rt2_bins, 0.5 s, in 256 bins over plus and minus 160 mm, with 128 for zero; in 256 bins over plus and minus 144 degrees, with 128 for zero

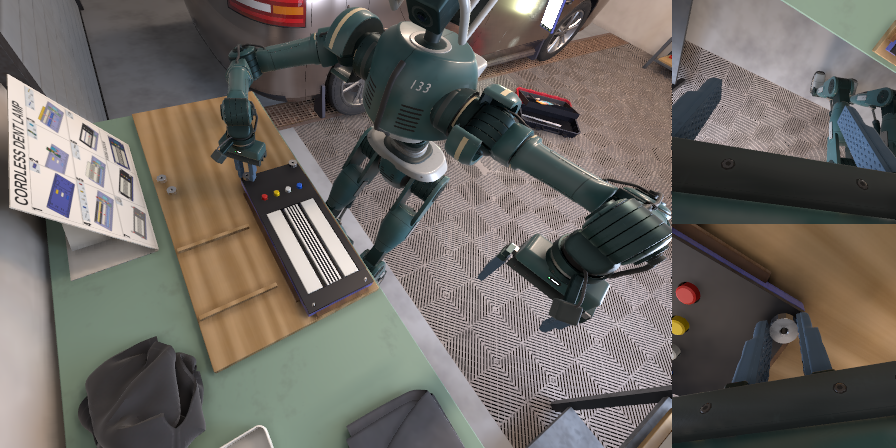R 443 -202 886, 1 0 -100, 50 -87 0, 25. L 351 480 1101, 0 0 -100, 0 -100 0, 110. Base. Camera 748 365 1564, -47 -34 -82, -71 69 12

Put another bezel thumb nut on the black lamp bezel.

0 128 128 128 128 128 72 255 128 128 128 128 128 128 0 128 128 128
